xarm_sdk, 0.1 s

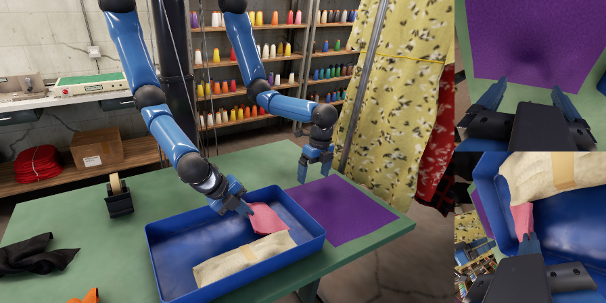R 651 -14 51, 12 63 -77, -1 -78 -63, 3. L 580 287 40, 0 0 -100, 0 -100 0, 94. Base. Camera 1117 -287 548, -79 36 -49, 42 91 -1
right.set_servo_cartesian([651.1, -14.0, 50.7, -140.6, -5.1, -4.6])
right.set_gripper_position(25)
left.set_servo_cartesian([580.0, 287.4, 40.3, 179.9, 0.2, -0.1])
left.set_gripper_position(850)
base.move(0.0, 0.0, 0.0)

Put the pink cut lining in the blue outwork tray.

right.set_servo_cartesian([651.1, -22.1, 41.3, -140.5, -5.1, -4.6])
right.set_gripper_position(32)
base.move(-0.1, 0.0, 0.0)
